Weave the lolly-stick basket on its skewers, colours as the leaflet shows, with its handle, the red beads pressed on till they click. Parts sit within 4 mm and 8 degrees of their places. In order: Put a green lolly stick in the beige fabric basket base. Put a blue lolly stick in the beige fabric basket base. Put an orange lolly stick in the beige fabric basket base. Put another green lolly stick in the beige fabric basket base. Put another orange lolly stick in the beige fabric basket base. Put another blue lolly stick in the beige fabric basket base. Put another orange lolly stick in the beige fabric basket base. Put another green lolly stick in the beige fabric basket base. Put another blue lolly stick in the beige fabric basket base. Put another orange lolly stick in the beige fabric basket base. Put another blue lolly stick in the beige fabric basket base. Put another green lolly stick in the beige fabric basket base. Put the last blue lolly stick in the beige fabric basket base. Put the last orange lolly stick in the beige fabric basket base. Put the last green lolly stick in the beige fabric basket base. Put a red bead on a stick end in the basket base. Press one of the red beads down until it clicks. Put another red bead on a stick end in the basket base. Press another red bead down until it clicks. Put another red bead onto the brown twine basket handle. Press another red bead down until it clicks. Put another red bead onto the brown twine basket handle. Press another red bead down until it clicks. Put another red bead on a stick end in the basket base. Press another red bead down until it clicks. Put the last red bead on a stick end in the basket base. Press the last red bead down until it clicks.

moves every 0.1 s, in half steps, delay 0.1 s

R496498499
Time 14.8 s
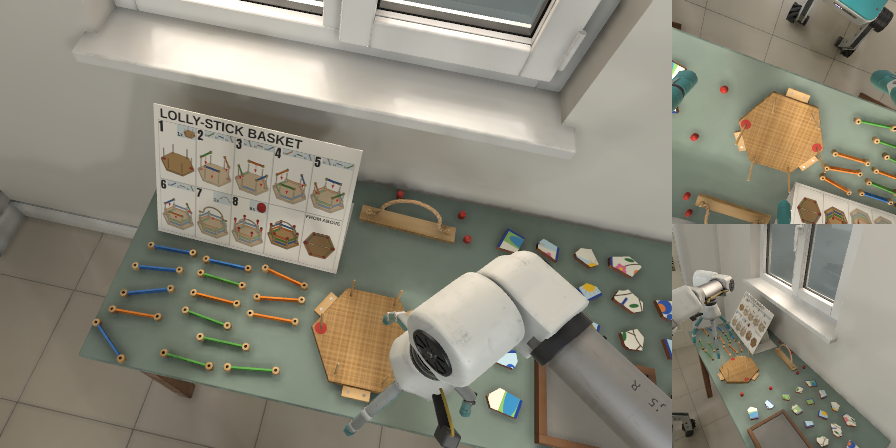C562 R534676277500600500407500536175t500404700i583548700m417548700e592596210

Rt500506500i495497500m505497500
R496500499t500512500i490494500m510494500
R498502499t500512500i490494500m510494500
Rt500511500i491495500m509495500
Rt500511500i490495500m510495500
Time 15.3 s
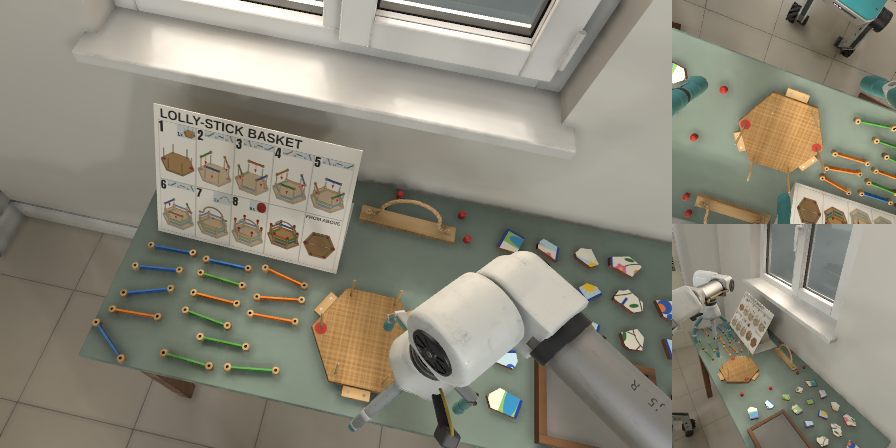C562 R534676277500600500407500536153t500417700i572541700m428541700e592596211

Rt500511500i491495500m509495500
Rt500511500i491495500m509495500
Rt500511500i491494500m509494500
Rt500511500i491494500m509494500
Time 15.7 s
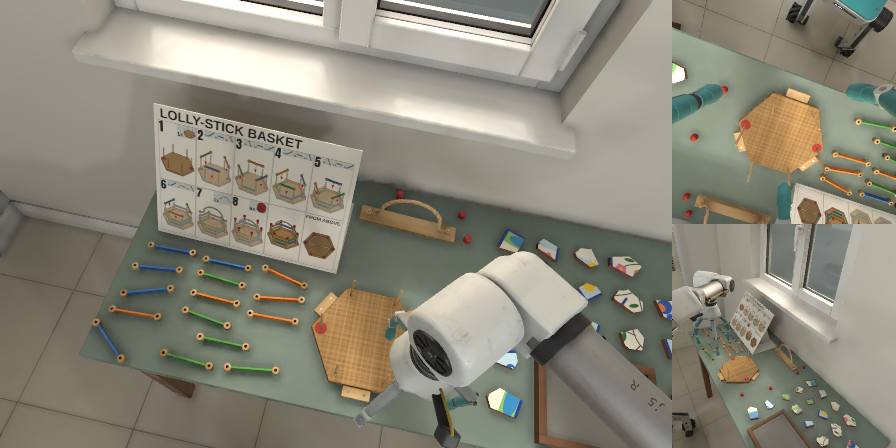C562 R534677277500600500407500536125t500432700i560535700m440535700e592596211

Rt500511500i490494500m510494500
R494496498t500511500i490495500m510495500
Rt500511500i490495500m510495500
Rt500512500i490494500m510494500
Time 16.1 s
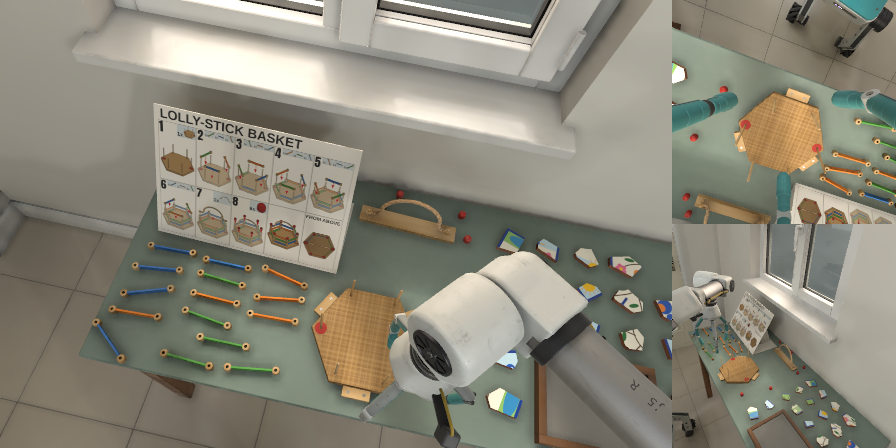C562 R534677277500600500407500536095t500448700i547527700m453527700e592596211

Rt500512500i490494500m510494500
Rt500512500i490494500m510494500
Rt500512500i489494500m511494500
Rt500506500i489494500m511494500
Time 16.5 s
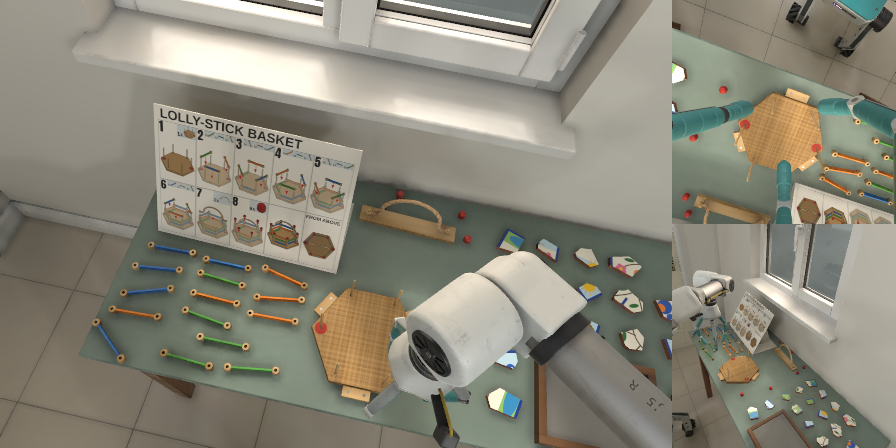C562 R533676277500600500407500536064t500464700i534520700m466520700e592596211

R497496497t500506500i495497500m505497500
R497492497t500502500
R497482497t500507498i493496498m507496498e509502499
R497468497t500501500i498499500m502499500e508496501
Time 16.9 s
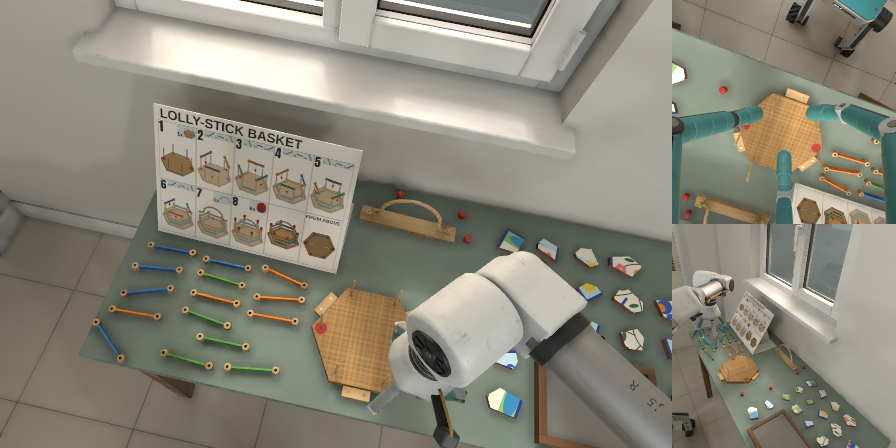C562 R533676277500600500407500536048t500471700i527516700m473516700e592596210

R497456497503500499500e509488499
R497446497e505478498
R496436499e503470497
R496430499e501464496
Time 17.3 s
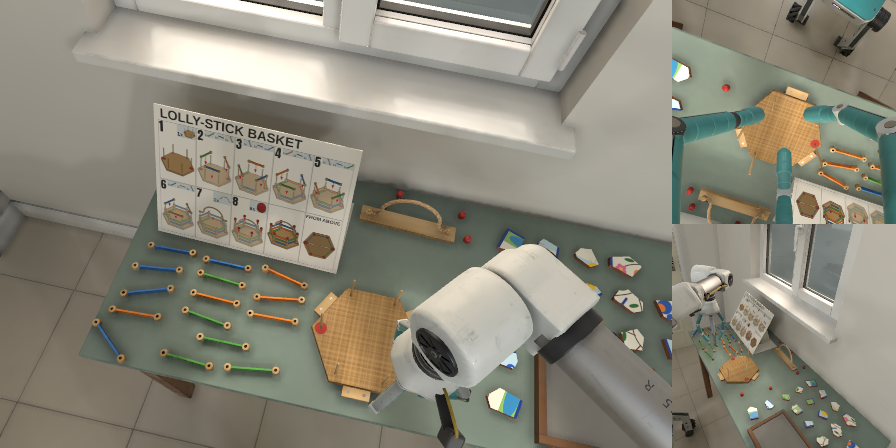C562 R533669277500600501407500536044t500472700i525514700m475514700e593592210

R496430499e499460496
R496434499e499460496
R496440499e499460496
R498442499e499460496
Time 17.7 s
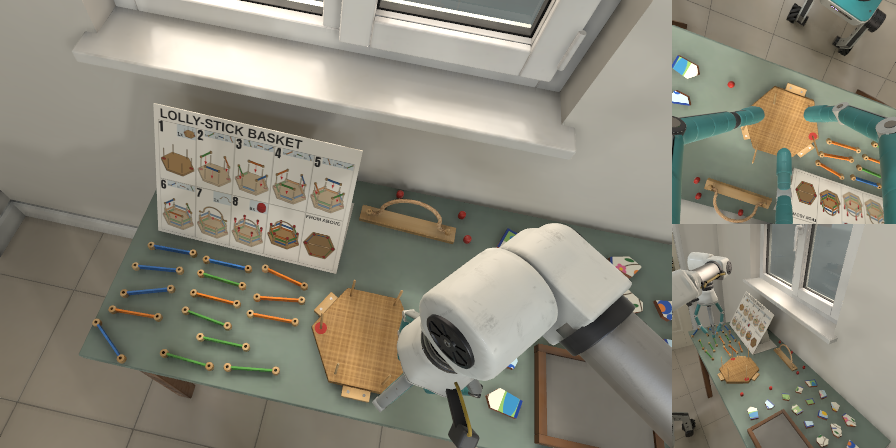C562 R533658277500600501407500536044t500472700i525514700m475514700e592585210

R498444499e499460496
R498446499e499460496
R497448501e501462498
R497446501e501460498
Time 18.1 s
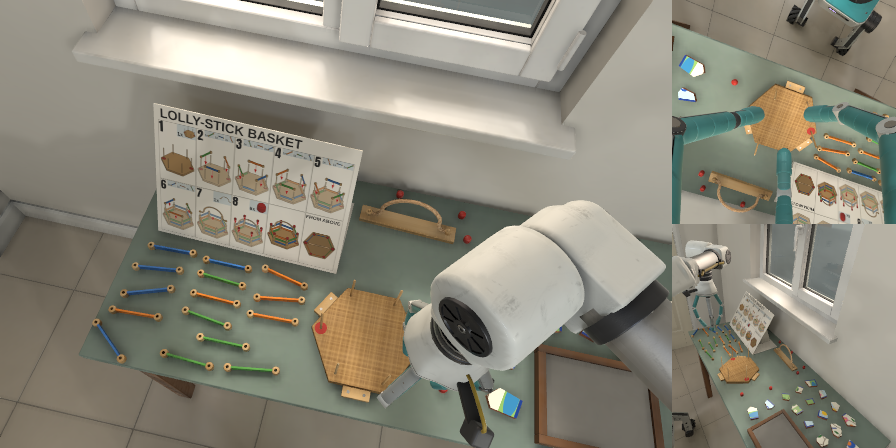C562 R533649277500600501407500536044t500472700i525514700m475514700e592578209

R496444499e501458498
R496442499e501458498
R496444499e503460499
R498444499e503460499
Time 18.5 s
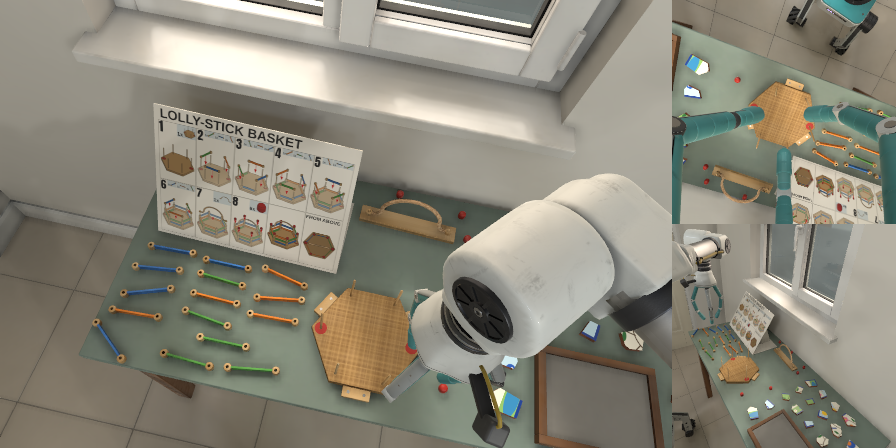C562 R533640277500600501407500536044t500472700i525514700m475514700e591570209

R498444499e503460499
R498446499498500499500e504462499
R496444499e504462501
R496446499e504462501
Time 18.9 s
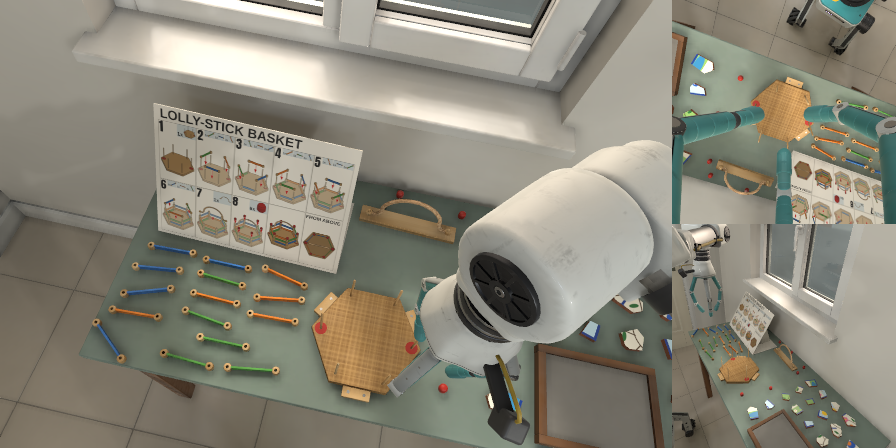C562 R533632277500600501407500536044t500472700i525514700m475514700e591564210

R498446499500500500500e506464500
R498446499e506464500
R497448501e508468503
R496452501e509470505
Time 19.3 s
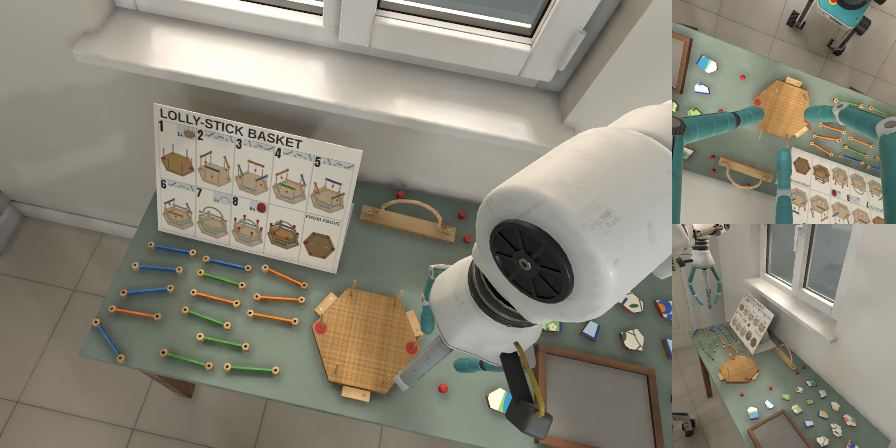C562 R534623277500600500407500536044t500472700i525514700m475514700e592557210

R496462499e509478505
R496474499e509490505
Re509504503
hold
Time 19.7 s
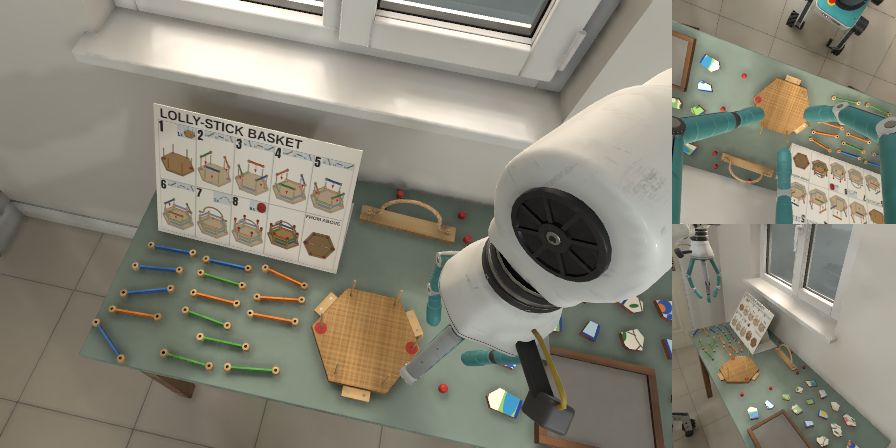C562 R533618277500600500407500536044t500472700i525514700m475514700e592554212

hold
hold
hold
B500502500
B501509500
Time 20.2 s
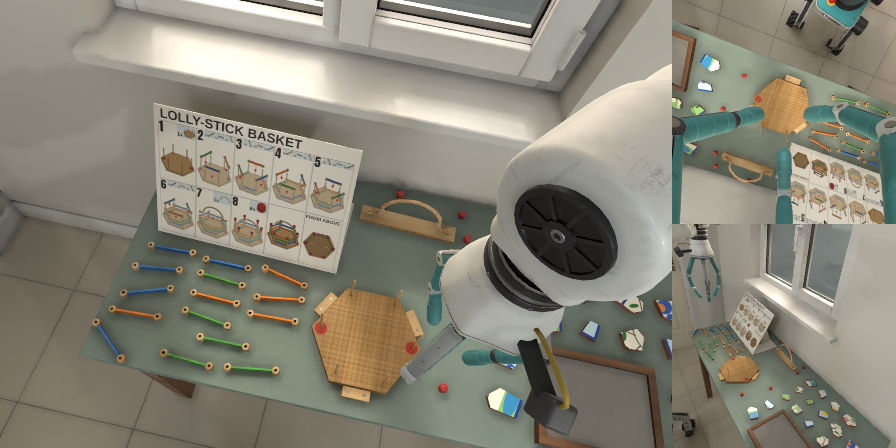C562 R533618277500600500407500536044t500472700i525514700m475514700e592555212

B501520500
B502532500
B503544500
B504553500
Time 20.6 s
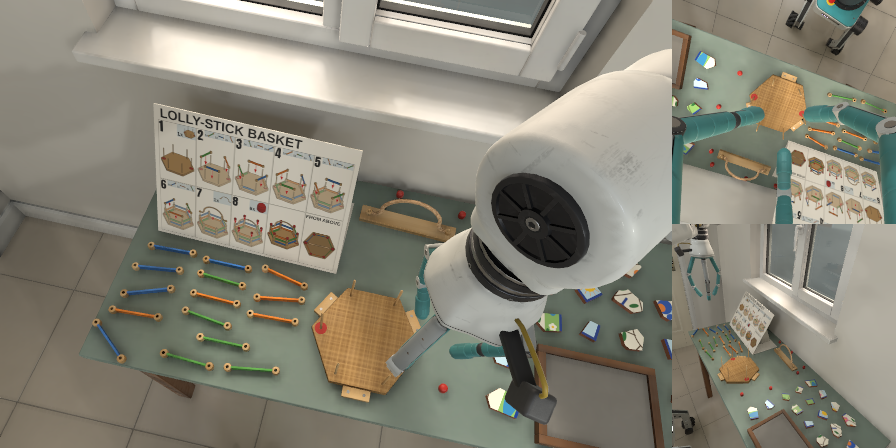C562 R526618281499600501407499536044t500472700i525514700m475514700e580554219

R486496504 B504559500
B504563500
B504566500
B504566500
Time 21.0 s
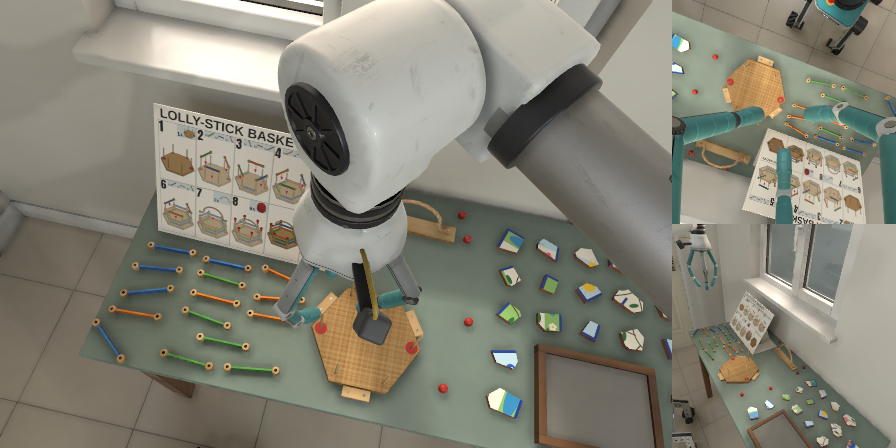C562 R500617293500600500407500536044t500472700i525514700m475514700e556554230

B504563501
B504559501
B504553500
B503545500
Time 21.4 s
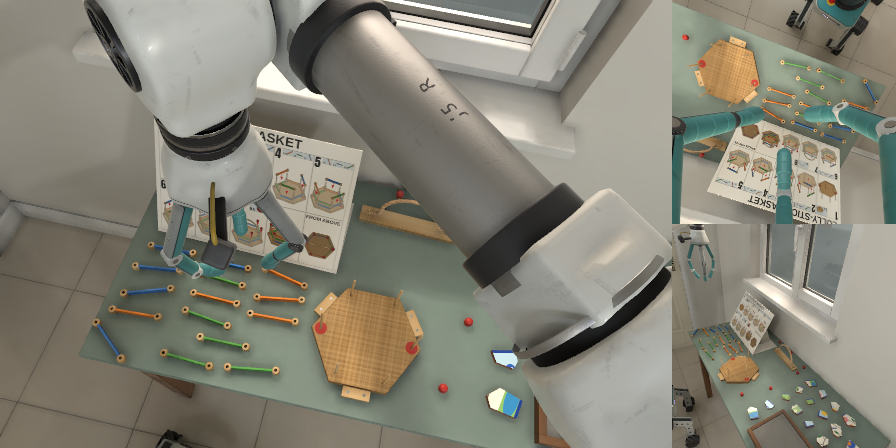C562 R476617304500600500407500536044t500472700i525514700m475514700e534555240

B502535500
B502524500
B501512500
hold
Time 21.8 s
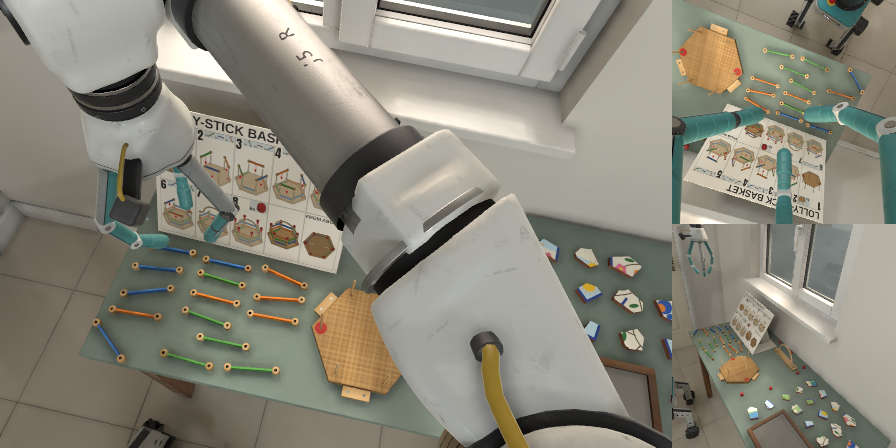C562 R463617310501600500407500536044t500472700i525514700m475514700e524555243

hold
hold
hold
hold
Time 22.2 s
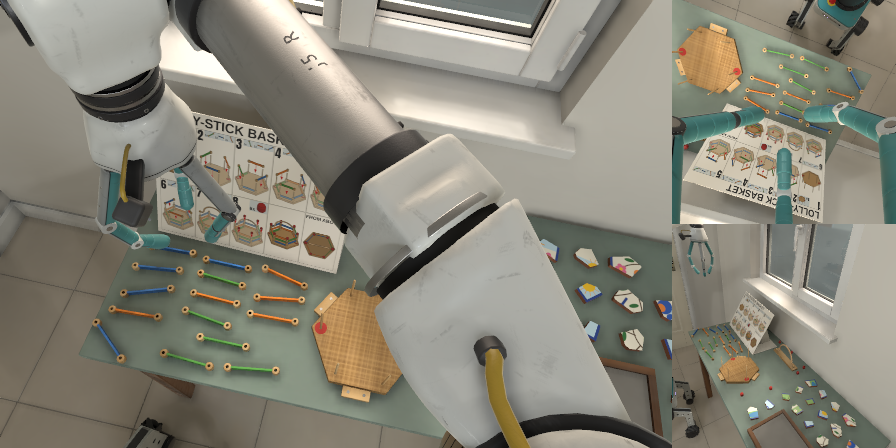C562 R466617309500600500407500536044t500472700i525514700m475514700e525555243

hold
hold
hold
hold
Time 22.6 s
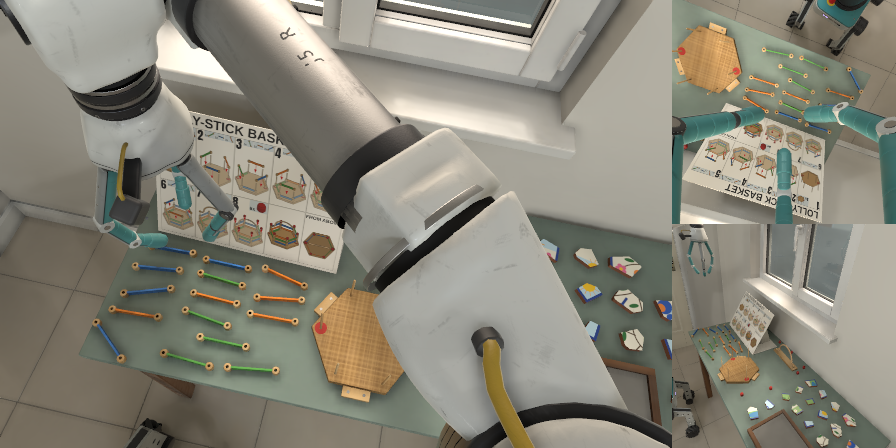C562 R464617309500600500407500536044t500472700i525514700m475514700e523555244

hold
hold
R496504499500496500500
R499514502500490500500
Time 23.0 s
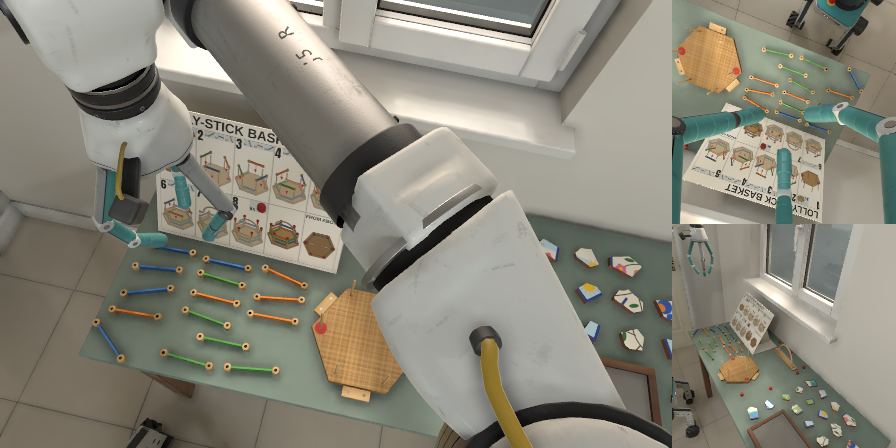C562 R464617309500600500407500536044t500472700i525514700m475514700e524555244

R501532504500482500500
R506550508500470500500e515544507
R508570509500460500500e518560510
R509588510500450500500e521578512
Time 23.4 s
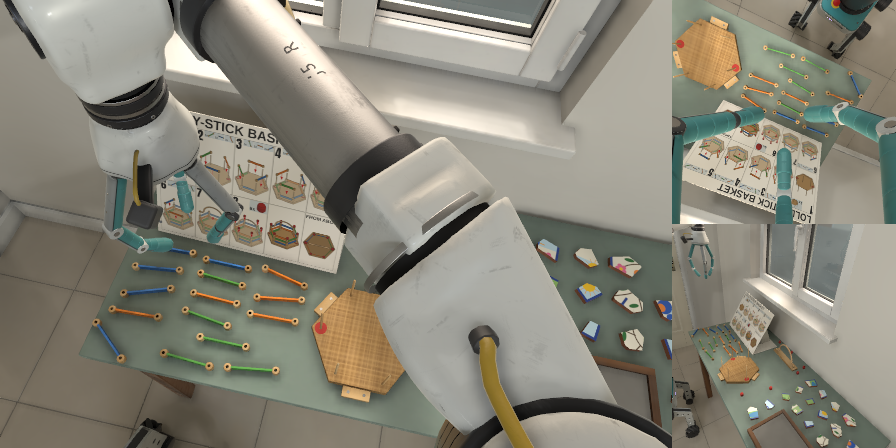C562 R465623310500600500403500525044t500472700i525514700m475514700e525560246

R510604508500440500500e522586510
R511618504499432502500e524596504
R513630500499426502500e523604500
R512642496499420502500e523612493
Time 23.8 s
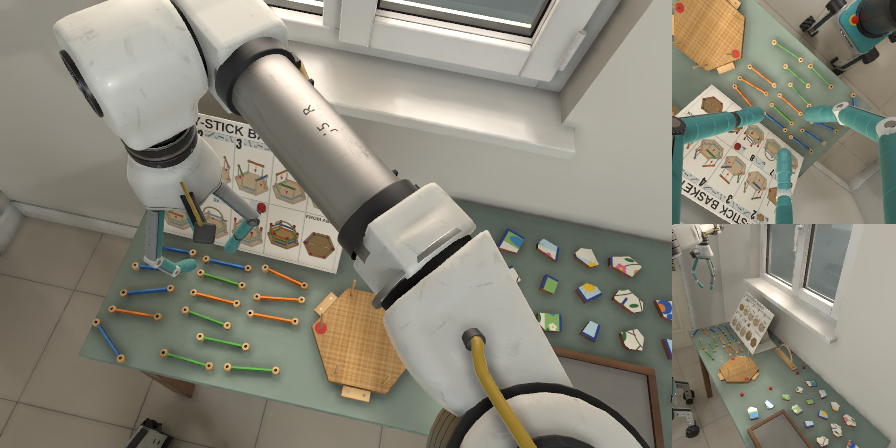C562 R467640312499600499400499492044t500472700i525514700m475514700e528575247

R510648491502416501500
R508652482502414501500e517622482
R508652475504412501500e516624472
R507650468502414501500e515628463
